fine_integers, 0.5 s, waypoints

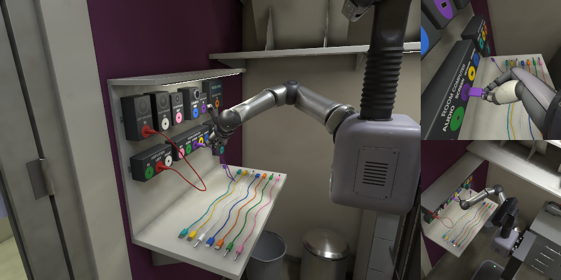R 570 -161 224, 82 4 -57, -21 -91 -37, 0, tips 10 30 105, 14 44 106, 6 38 54, -8 36 48. Base. Camera 143 675 534, 42 -86 -30, -90 -43 -4
57013,-16145,22378,-25421,5307,-13048,0,997,3029,10524,1383,4383,10567,553,3760,5399,-822,3586,4817,0,0,0

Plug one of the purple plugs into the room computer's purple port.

57472,-16230,22137,-25418,5299,-13053,80,1274,4122,10207,1530,3475,10278,561,3792,5367,-821,3573,4740,-38,-25,-1
